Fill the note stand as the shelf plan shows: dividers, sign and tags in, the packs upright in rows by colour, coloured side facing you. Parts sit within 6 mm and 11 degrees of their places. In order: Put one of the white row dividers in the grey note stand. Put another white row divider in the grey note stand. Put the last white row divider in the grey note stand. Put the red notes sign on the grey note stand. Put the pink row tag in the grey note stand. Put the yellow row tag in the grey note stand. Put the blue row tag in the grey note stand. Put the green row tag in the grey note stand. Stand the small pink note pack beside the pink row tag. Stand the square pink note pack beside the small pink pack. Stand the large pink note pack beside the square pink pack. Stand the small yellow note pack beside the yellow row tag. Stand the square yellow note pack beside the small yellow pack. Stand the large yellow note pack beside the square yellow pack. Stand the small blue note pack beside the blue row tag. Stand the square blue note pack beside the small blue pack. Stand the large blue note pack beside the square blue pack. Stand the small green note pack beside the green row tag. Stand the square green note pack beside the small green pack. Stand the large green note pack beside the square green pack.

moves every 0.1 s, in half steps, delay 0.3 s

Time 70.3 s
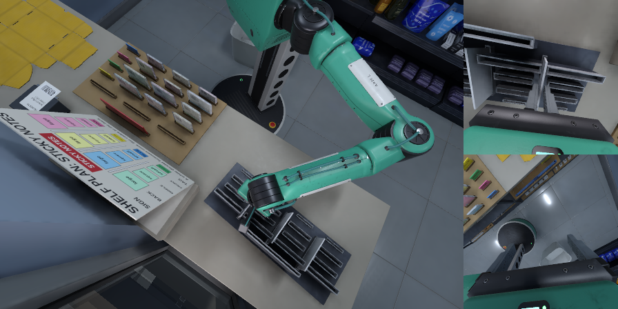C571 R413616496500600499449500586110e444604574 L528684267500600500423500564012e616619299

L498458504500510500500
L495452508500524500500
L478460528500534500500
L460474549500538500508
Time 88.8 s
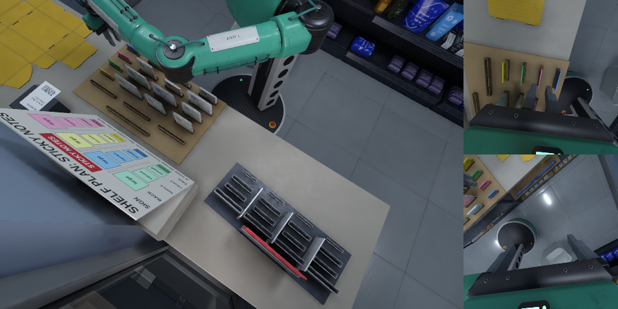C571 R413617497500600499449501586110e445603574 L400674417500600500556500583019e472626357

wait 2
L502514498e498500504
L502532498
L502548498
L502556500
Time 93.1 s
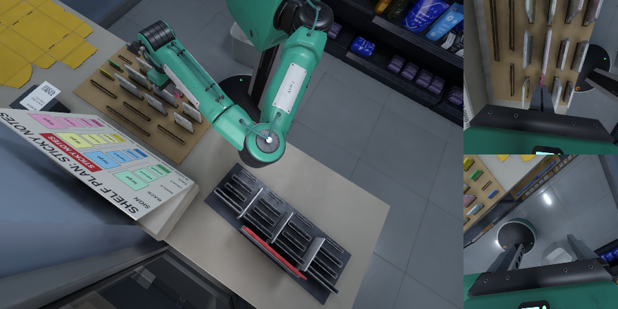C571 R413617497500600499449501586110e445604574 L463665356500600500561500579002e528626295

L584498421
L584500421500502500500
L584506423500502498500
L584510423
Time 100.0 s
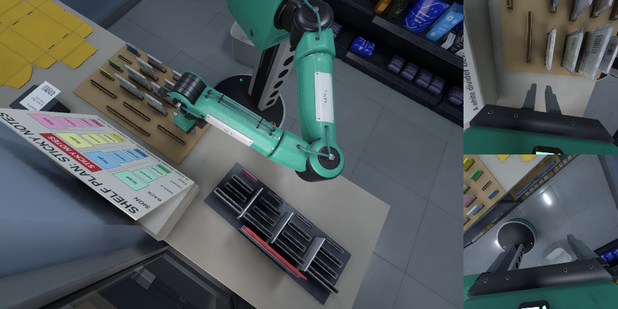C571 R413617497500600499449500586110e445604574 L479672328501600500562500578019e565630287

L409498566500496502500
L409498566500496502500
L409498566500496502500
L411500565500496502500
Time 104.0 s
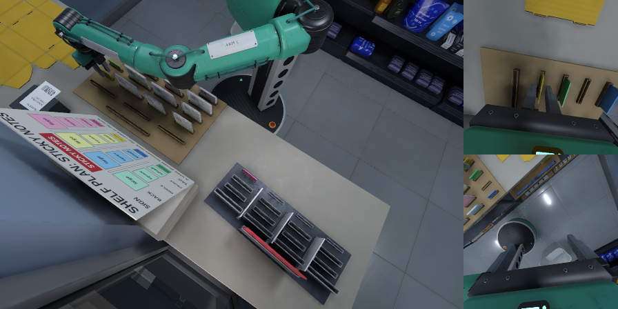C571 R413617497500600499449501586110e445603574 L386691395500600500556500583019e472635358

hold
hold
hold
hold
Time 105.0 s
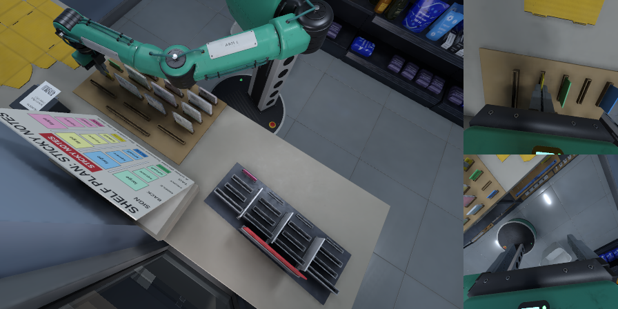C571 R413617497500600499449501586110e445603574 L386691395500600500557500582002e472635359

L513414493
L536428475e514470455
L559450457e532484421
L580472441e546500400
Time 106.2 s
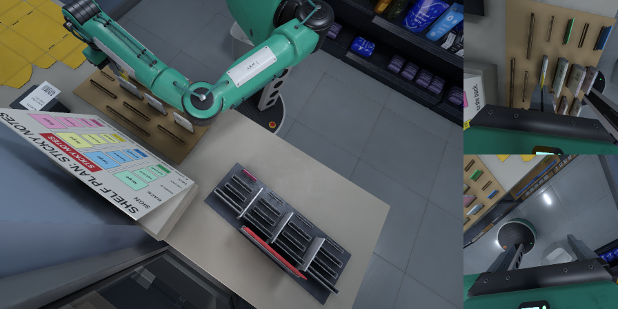C571 R413617497500600499449501586110e445604574 L416665373499600500557501582002e492628321

L593502434502504498500e593482434
L593500432e596492442
L595500434500502498500e596502450
L595500434500504500500e601502456
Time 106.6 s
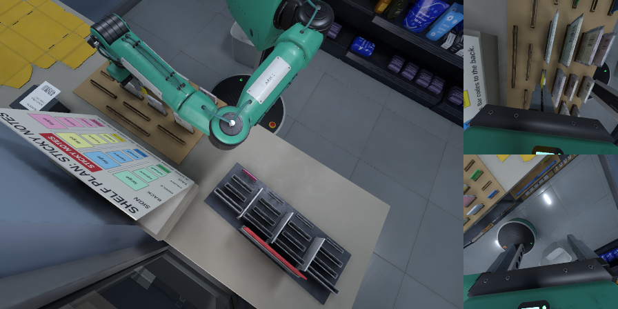C571 R413617497500600499449501586110e445604574 L435665359500600499558501582002e509627305

L593500434e607502459
L593500434500504498500e604496468
L593500432
L593498432500502500500
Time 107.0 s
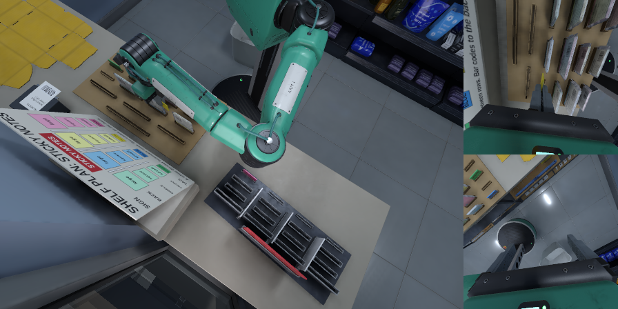C571 R413617497500600499449501586110e445603574 L454665345499600500560500580002e531626294

L593498434500502500500
L593500434500504498500
L591500434500504498500
L591500434
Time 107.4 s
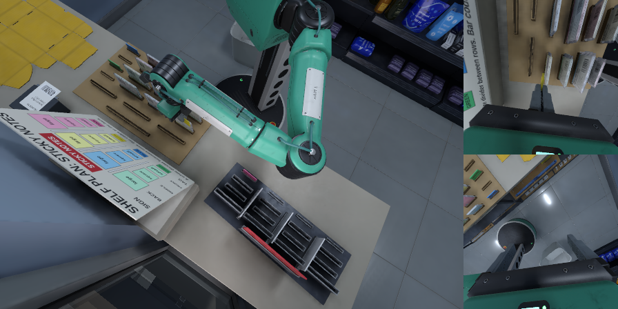C571 R413617497500600499449501586110e445604574 L473665331499600500562500579002e555626288

L591500436500502500500
L593500434
L593502434500502500500
L591502436
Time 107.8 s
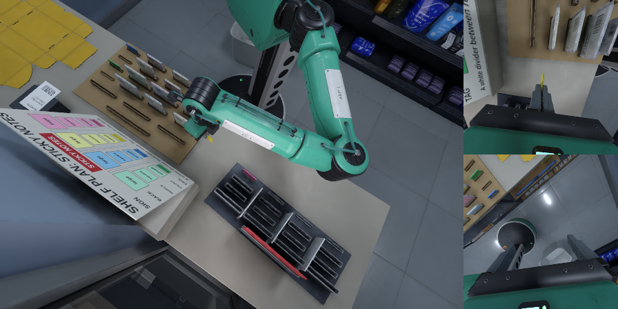C571 R413617497500600499449501586110e445604574 L492665317500600500563500577002e580624288

L591502436
L591502434
L591502434
L591502434
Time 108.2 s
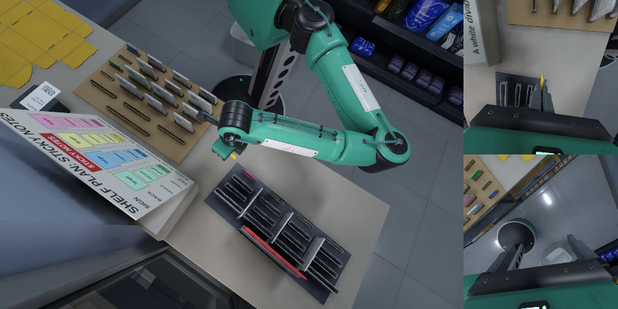C571 R413616497500600499449501586110e445604574 L511666303500600501564500576002e604621294

L591502436
L587504439e560488543
L580508443e547488538
L570524450e537490531
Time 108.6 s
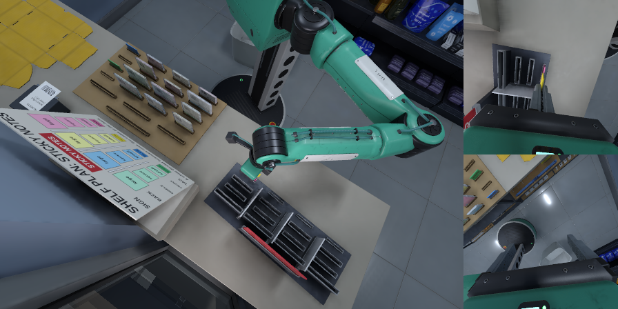C571 R413616496500600499449501586110e445603574 L530667289500600501564500576002e622616303

L563544457498500498500
L546558470
L529566484
L513558493
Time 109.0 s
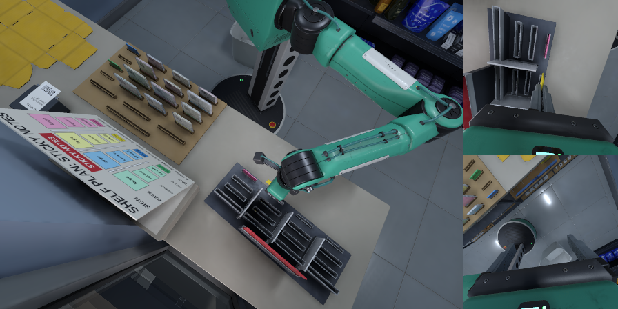C571 R413616496500600499449500586110e445603574 L547670276500600501564499577002e633613312

L504546498
L500524502
hold
hold
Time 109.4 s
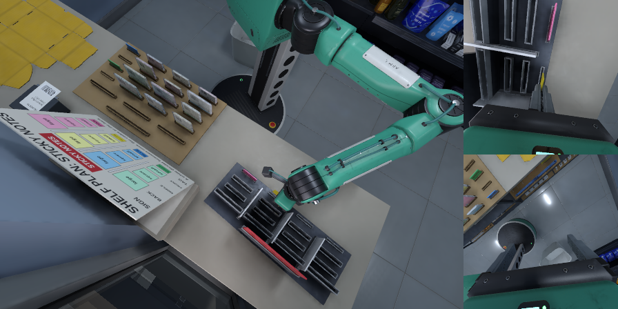C571 R413616496500600499449500586110e445603574 L554683271500600500564500577002e635612314

L502498502
hold
hold
hold
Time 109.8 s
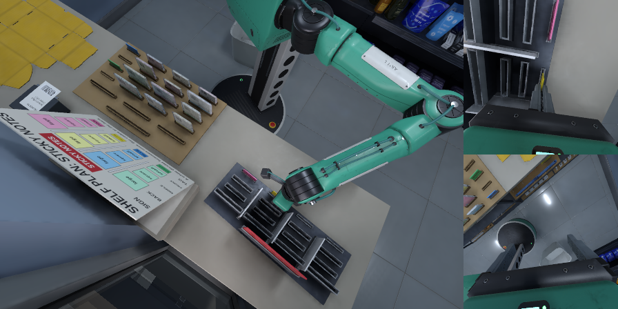C571 R413616496500600499449500586110e444603574 L554686272500600500564500576002e635611313

hold
hold
L500498502
L498498502
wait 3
L500500502
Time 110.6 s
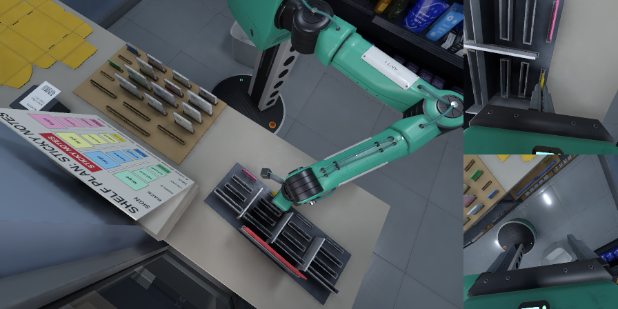C571 R413616496500600499449500586110e445603574 L553686272500600500564500576002e635612313

L500504504
L500508504
L500510502
L500510502
L502510502
L502510502
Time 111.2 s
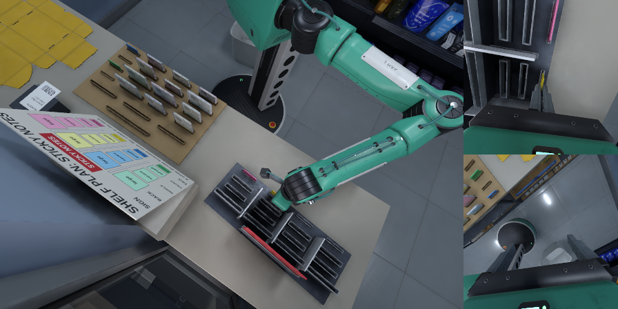C571 R413616496500600499449500586110e445603574 L553687272500600500564500576002e634612313

L502510502
L500510502
L500510500
L502510500
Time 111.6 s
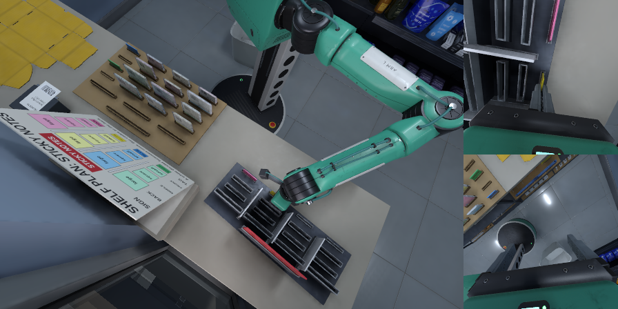C571 R413616496500600499449500586110e445603574 L553690272500600500564500576002e634612312

L502508502
L502498502
hold
L500498500
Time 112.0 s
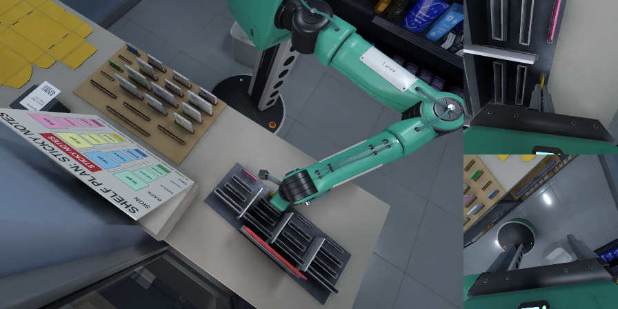C571 R413616496500600499449500586110e445603574 L553692272500600500564500576002e633612312

hold
hold
hold
L500498502500500500515
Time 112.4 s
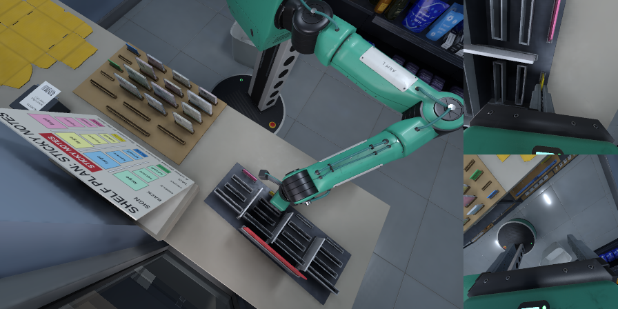C571 R413617496500600499449500586110e445603574 L553692272500600500564500576002e633612312

L500498502500500500509
hold
hold
hold
L502486500
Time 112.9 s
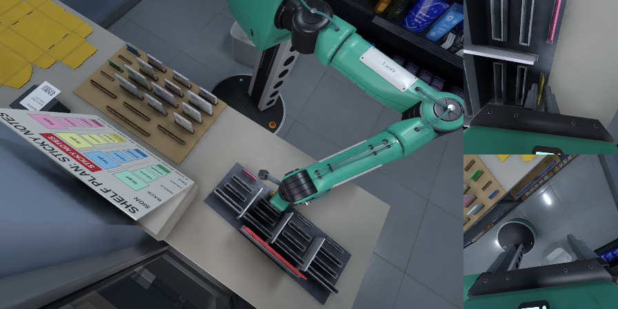C571 R413616496500600499449500586110e445603574 L553692272500600500564500577010e633612312

L502470500
L500450502
L498436506
L485432519
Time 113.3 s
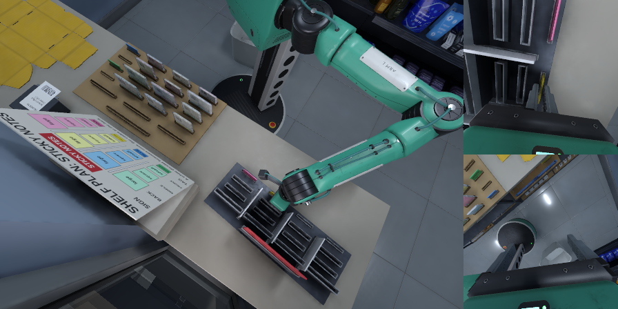C571 R413616496500600499449500586110e445603574 L553690272500600500564500577011e633612312

L469440537500500500508
L447458558
L432476574
L424490580
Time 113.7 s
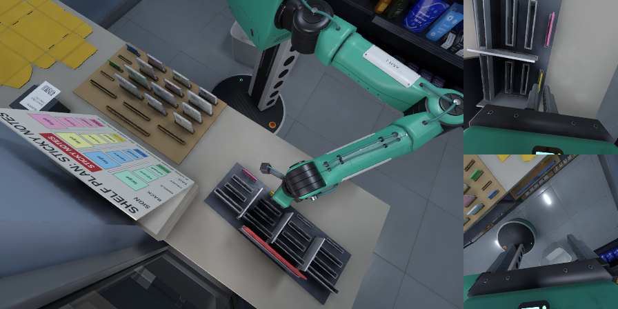C571 R413616496500600499449500586110e445603574 L551678274500600500564500577011e635611313

L422494583
L424496582
L425496584
L425496584502498502500
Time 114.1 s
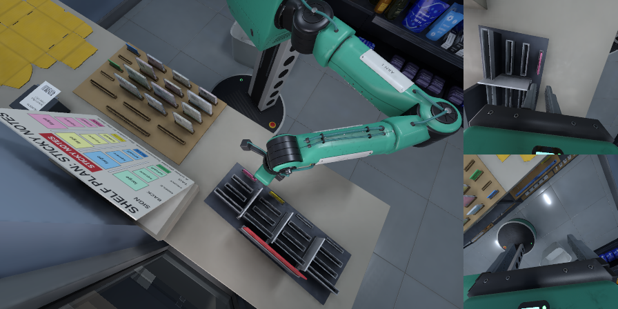C571 R413617496500600499449500586110e445603574 L536673290501600500564500577019e629613308

L424496582
L424496582500498500500e404530454
L424496582500498500500e392524457
L426496582500498500500e389524463
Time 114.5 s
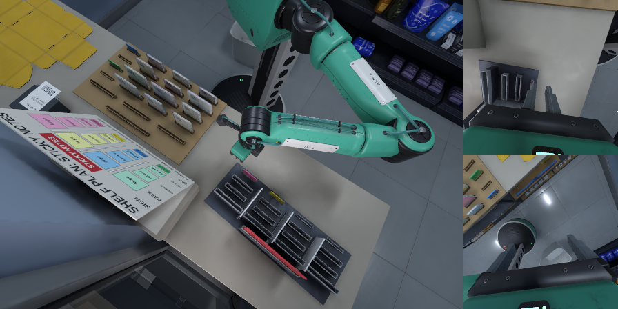C571 R413617496500600499449500586110e445603574 L520672307500600500564500577019e615618299

L424496582500496502500
L424496582
L424496582502496500500
L424498582
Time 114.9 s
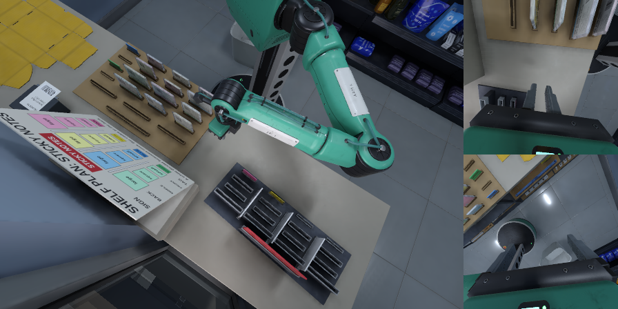C571 R413617497500600499449500586110e444604574 L504672325500600499562500578019e593624290

L424500582500496500500
L424500582
L424498580500498502500
L426498582502498502500e376504534
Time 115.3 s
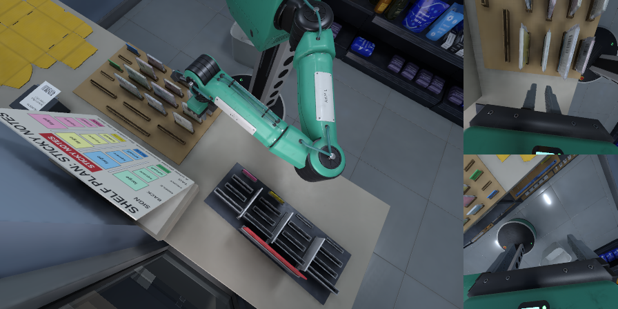C571 R413617497500600499449500586110e445604574 L487672342501600500560500580019e565629287

L426498582502496502500
L426498580500496502500
L424500580
L424498582500498500500
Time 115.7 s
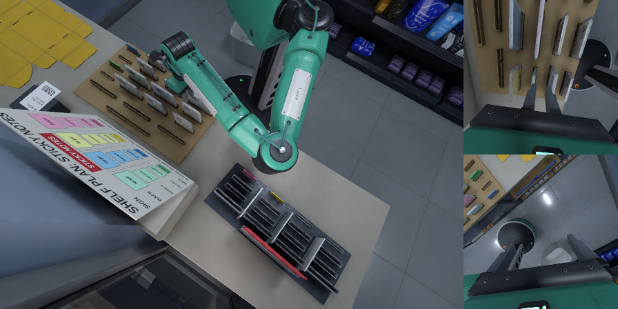C571 R413616497500600499449500586110e445604574 L471671360501600500558500581019e537632292

L426498582
L426498580500498502500
L426498578
L426498578e422492573
